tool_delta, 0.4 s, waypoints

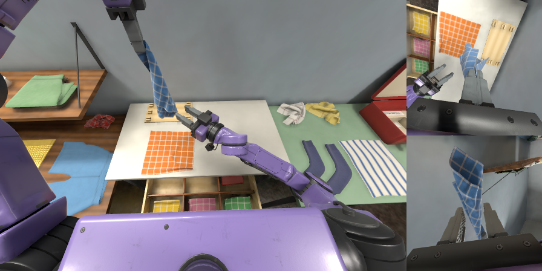R -70 372 325, -79 3 62, -62 0 -79, 36. L -178 189 410, 0 100 0, -12 0 99, 2. Base. Camera 750, 0 85 53, 100 0 0

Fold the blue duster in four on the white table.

R502497490504513500500 L486499504500499463498 B500500500
